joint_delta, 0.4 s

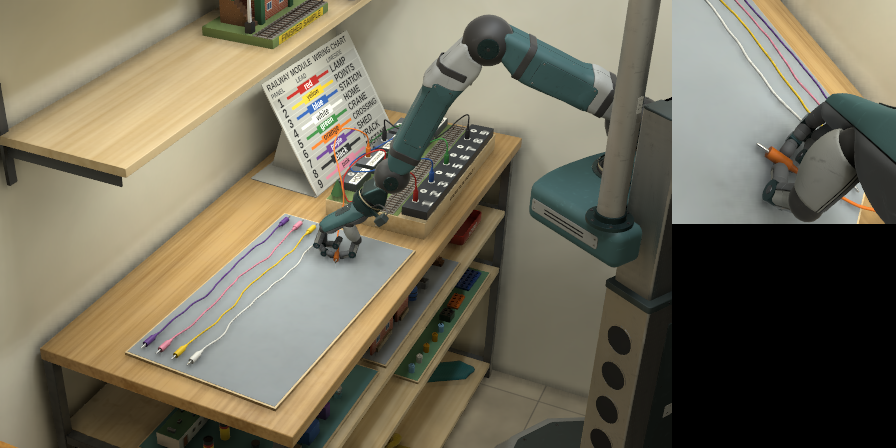R joints -50 56 101 -14 5, 427 466 824, -4 4 -100, 69 72 0, 2, tips 17 33 107, 18 58 108, 6 43 74. Torso joints 697. Base. Camera -1200 1541 2102, 71 -47 -52, -55 -84 0

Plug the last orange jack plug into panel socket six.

R500500503493511501t500499499i500499499m500500498 B500500500
